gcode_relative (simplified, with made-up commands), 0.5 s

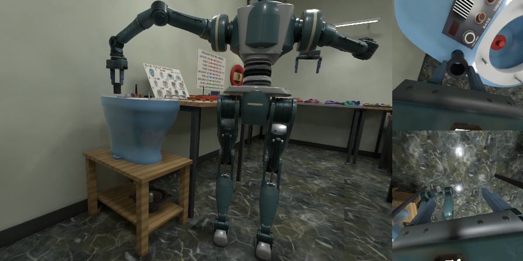R 347 -297 1023, -1 0 -100, 0 -100 0, 110. L -92 749 889, 0 0 -100, -11 -99 0, 48. Base. Camera -1066 19 846, 95 25 -18, 27 -96 5

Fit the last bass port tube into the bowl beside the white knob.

T2 G91 G1 X2.4 Y0.7 Z-23.2 A0.0 B0.0 C0.0 S34.6
